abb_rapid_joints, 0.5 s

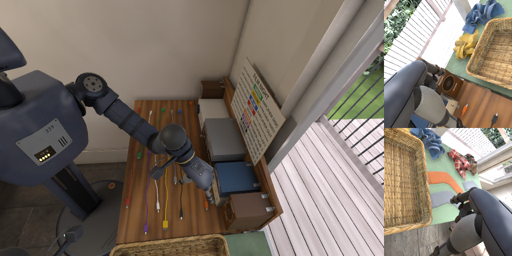R joints 65 47 -47 120 46 -108 47, 523 -247 276, -1 -20 -98, 100 -3 0, 72, tips 15 -12 123, 15 106 124, 6 44 74, -10 40 66, -21 39 60. L joints 53 9 -19 103 15 -115 23, 593 146 282, 0 0 -100, -100 0 0, 72, tips 15 12 123, 15 -106 124, 6 -44 74, -10 -40 66, -21 -39 60. Torso joints 707. Base. Camera 664 -111 870, -28 62 -74, 86 50 9
T_ROB_R: MoveAbsJ [65.2,47.3,-46.9,119.9,46.5,-107.9,46.7], vmax, fine, tool0;
T_ROB_R: g_MoveTo 71.9;
T_ROB_R: Set_thumb [15.1,-12.3,123.0];
T_ROB_R: Set_index [15.4,105.5,123.8];
T_ROB_R: Set_middle [6.0,43.7,74.2];
T_ROB_R: Set_ring [-9.7,40.1,66.3];
T_ROB_R: Set_little [-21.0,39.0,60.0];
T_ROB_L: MoveAbsJ [52.8,8.7,-19.2,103.3,14.5,-115.0,22.8], vmax, fine, tool0;
T_ROB_L: g_MoveTo 71.8;
T_ROB_L: Set_thumb [15.1,12.3,123.0];
T_ROB_L: Set_index [15.4,-105.5,123.8];
T_ROB_L: Set_middle [6.1,-43.6,74.1];
T_ROB_L: Set_ring [-9.7,-40.0,65.9];
T_ROB_L: Set_little [-21.0,-39.3,59.6];
Set_torso [707.1];
Set_base [0.0,0.0,0.0];

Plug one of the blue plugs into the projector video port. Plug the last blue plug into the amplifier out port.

T_ROB_R: MoveAbsJ [65.1,47.3,-46.9,120.1,46.4,-107.9,46.8], vmax, fine, tool0;
T_ROB_R: g_MoveTo 71.5;
T_ROB_R: Set_thumb [14.9,-12.0,123.1];
T_ROB_R: Set_index [15.6,105.6,124.2];
T_ROB_R: Set_middle [6.1,43.6,74.1];
T_ROB_R: Set_ring [-9.8,40.1,66.1];
T_ROB_R: Set_little [-20.9,39.1,60.0];
T_ROB_L: MoveAbsJ [52.7,8.8,-19.2,103.5,14.6,-115.0,22.8], vmax, fine, tool0;
T_ROB_L: g_MoveTo 71.5;
T_ROB_L: Set_thumb [15.0,12.0,123.1];
T_ROB_L: Set_index [15.6,-105.7,124.2];
T_ROB_L: Set_middle [6.1,-43.6,74.0];
T_ROB_L: Set_ring [-9.7,-40.0,65.7];
T_ROB_L: Set_little [-20.7,-39.3,59.5];
Set_base [0.0,0.0,18.0];
